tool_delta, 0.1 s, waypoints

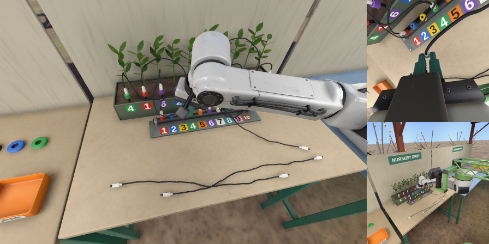R 7 364 353, -21 94 26, 95 26 -19, 11. Base. Head -12 50. Camera 537, 0 77 64, 100 0 0

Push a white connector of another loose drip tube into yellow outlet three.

R518501540496516478489 B500500500 E501500
